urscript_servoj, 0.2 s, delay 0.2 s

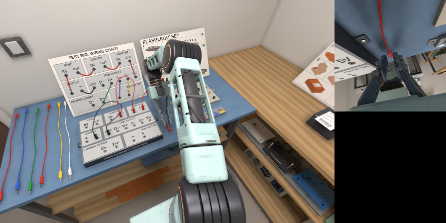R joints 19 67 17 65 -18 95 4, 458 -101 38, -69 2 -72, -5 -100 1, 18. Torso joints 369. Base. Camera -9 103 683, 61 -27 -75, -41 -91 0
servoj([0.3332, 1.1669, 0.3051, 1.1322, -0.3218, 1.6531, 0.0614])
rq_move(222)
set_torso([0.369])
set_base([0.000, 0.000, 0.0000])

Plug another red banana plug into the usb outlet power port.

servoj([0.3462, 1.1605, 0.2990, 1.2137, -0.3230, 1.5799, 0.0708])
